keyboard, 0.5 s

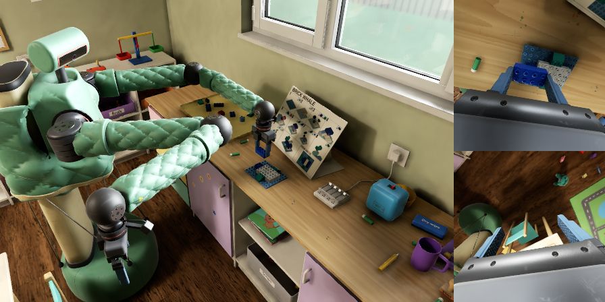R -302 754 553, 0 100 0, 24 0 -97, 110. L 136 895 1248, -1 100 0, 58 1 -82, 62. Camera 1712, -2 58 81, 100 3 0

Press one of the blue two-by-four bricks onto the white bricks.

R> w1 L> d24 f20 s42 e1 x10
